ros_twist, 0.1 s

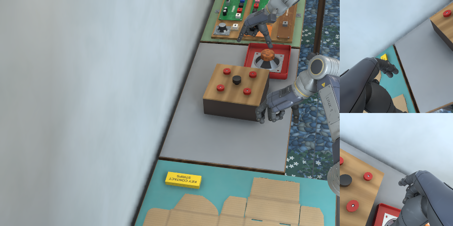R 495 -215 188, 1 0 -100, 96 -28 1, 71, tips 15 -12 123, 15 106 124, 6 43 74, -9 40 66, -21 39 60. L 401 184 191, 0 0 -100, -100 0 0, 84, tips 15 3 125, 24 -96 125, 7 -96 125, -10 -40 66, -21 -39 59. Base. Camera 424 1342 1288, 19 -71 -67, -98 -17 -10

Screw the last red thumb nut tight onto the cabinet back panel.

right_twist: {linear: {x: -0.090, y: -0.118, z: 0.044}, angular: {x: 0.00, y: 0.03, z: 0.76}}
right_gripper: {position: 0.072}
right_thumb: {thumb_x: 0.000, thumb_y: 0.000, thumb_z: 0.000}
right_index: {index_x: 0.000, index_y: 0.000, index_z: 0.000}
right_middle: {middle_x: 0.000, middle_y: 0.000, middle_z: 0.000}
right_ring: {ring_x: 0.000, ring_y: 0.000, ring_z: 0.000}
right_little: {little_x: 0.000, little_y: 0.000, little_z: 0.000}
left_twist: {linear: {x: 0.000, y: 0.000, z: 0.000}, angular: {x: 0.00, y: 0.00, z: 0.00}}
left_gripper: {position: 0.084}
left_thumb: {thumb_x: 0.000, thumb_y: 0.000, thumb_z: 0.000}
left_index: {index_x: 0.000, index_y: 0.000, index_z: 0.000}
left_middle: {middle_x: 0.000, middle_y: 0.000, middle_z: 0.000}
left_ring: {ring_x: 0.000, ring_y: 0.000, ring_z: 0.000}
left_little: {little_x: 0.000, little_y: 0.000, little_z: 0.000}
cmd_vel: {linear: {x: 0.000, y: 0.000}, angular: {z: 0.00}}
